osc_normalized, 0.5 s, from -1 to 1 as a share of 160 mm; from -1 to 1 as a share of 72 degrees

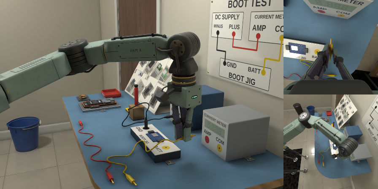R 785 -124 89, 6 2 -100, 16 -99 -1, 11. Base. Camera 416 -742 408, 35 90 -27, 93 -37 -1

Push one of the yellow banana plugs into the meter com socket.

[0.263, -0.084, -0.238, 0.000, 0.006, -0.110, 1.00, 0.000, 0.000, 0.000]
